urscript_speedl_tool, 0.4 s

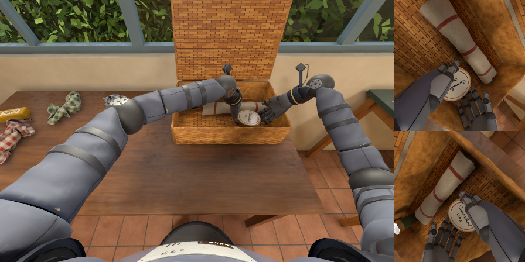R 248 443 477, -94 32 10, 33 90 29, 29, tips 56 104 74, 26 143 97, 4 153 102, -17 145 98, -40 123 85. L 240 445 476, 94 32 10, 33 -90 -29, 30, tips 56 -104 74, 27 -144 96, 4 -153 102, -18 -145 97, -39 -120 88. Base. Head 0 52. Camera 592, 0 79 62, 100 0 0

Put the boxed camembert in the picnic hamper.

speedl(in_tool([-0.015, 0.040, 0.013, 0.00, 0.00, 0.00]), a=5) # right
rq_move(217) # right
set_thumb([0.000, 0.000, 0.000]) # right
set_index([0.000, 0.000, 0.000]) # right
set_middle([0.000, 0.000, 0.000]) # right
set_ring([0.000, 0.000, 0.000]) # right
set_little([0.000, 0.000, 0.000]) # right
speedl(in_tool([-0.012, -0.041, 0.014, 0.00, 0.00, 0.00]), a=5) # left
rq_move(216) # left
set_thumb([0.000, 0.000, 0.000]) # left
set_index([0.000, 0.000, 0.000]) # left
set_middle([0.000, 0.000, 0.000]) # left
set_ring([0.000, 0.000, 0.000]) # left
set_little([0.000, 0.000, 0.000]) # left
set_base([0.000, 0.000, 0.000])
set_head([0.00, 0.00])
